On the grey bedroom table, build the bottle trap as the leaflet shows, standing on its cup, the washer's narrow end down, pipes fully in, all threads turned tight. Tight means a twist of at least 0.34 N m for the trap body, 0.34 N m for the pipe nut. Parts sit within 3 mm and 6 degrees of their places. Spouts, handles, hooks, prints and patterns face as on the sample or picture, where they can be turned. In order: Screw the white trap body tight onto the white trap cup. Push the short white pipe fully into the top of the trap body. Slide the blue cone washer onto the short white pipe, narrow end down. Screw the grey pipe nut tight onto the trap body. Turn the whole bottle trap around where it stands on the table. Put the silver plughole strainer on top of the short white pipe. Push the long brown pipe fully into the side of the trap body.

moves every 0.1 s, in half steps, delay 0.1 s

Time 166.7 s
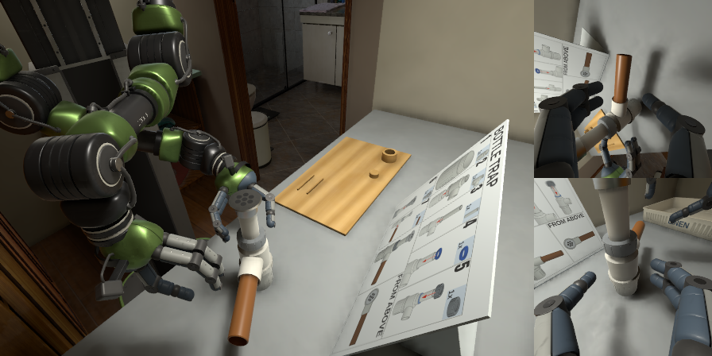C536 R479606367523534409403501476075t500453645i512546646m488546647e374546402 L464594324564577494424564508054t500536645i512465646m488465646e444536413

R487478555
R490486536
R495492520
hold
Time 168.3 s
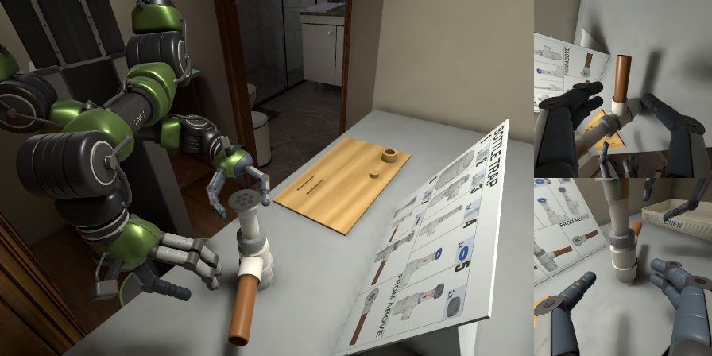C536 R477602377522534409403501476076t500453645i512546646m488546647e371547404 L464594324564577494424564508054t500536645i512465646m488465646e443536412

hold
hold
hold
hold
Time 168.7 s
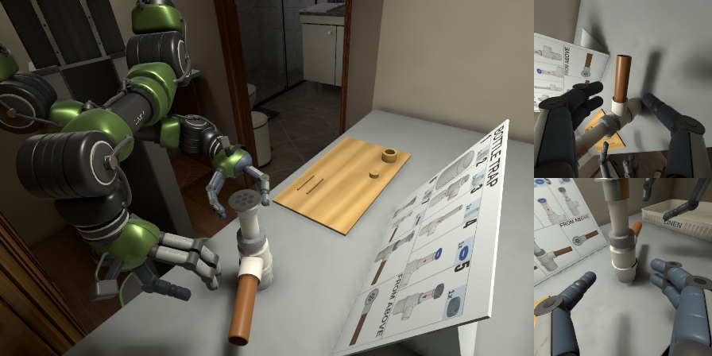C536 R477602377522534409403501476076t500453645i512546646m488546647e371547404 L464594324564577494424564508054t500536645i512465646m488465646e443536412

done
